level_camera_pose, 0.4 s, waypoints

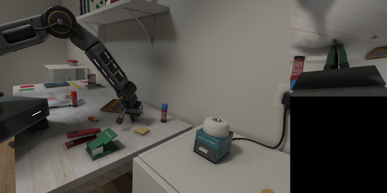R -42 345 752, 17 87 47, -95 1 32, 7. Camera 365, 1 29 96, 100 -4 0
R489586438517587547405501532007

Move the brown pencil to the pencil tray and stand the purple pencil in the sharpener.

R489577439517585549405501531000
